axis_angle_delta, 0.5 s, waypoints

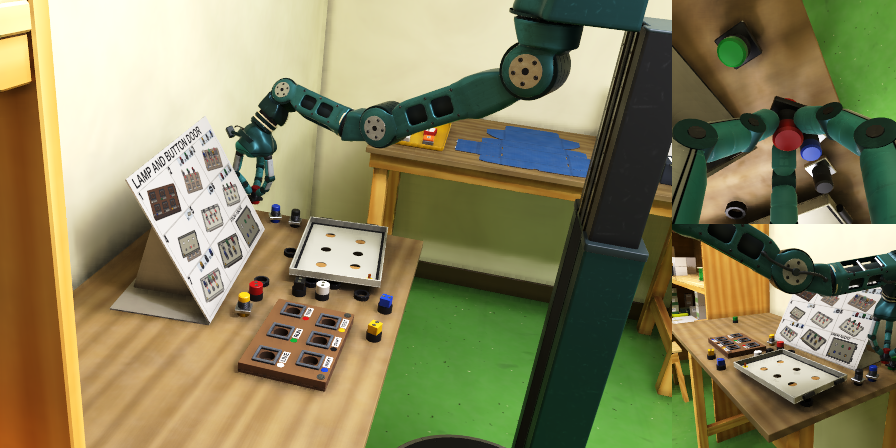R 664 -150 79, 1 0 -100, -82 -57 0, 15, tips 0 -13 152, 15 9 152, -15 9 152. Base. Camera 157 1288 696, 18 -89 -42, -97 -24 9

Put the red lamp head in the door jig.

position: -3.6 1.0 3.3; rotation: 0.30 0.44 -0.85 1.0; gripper: 0.1; thumb: 0.0 1.4 -0.7; index: -1.8 -1.0 -1.1; middle: 1.8 -1.0 -1.1
base: 0.0 0.0 0.0
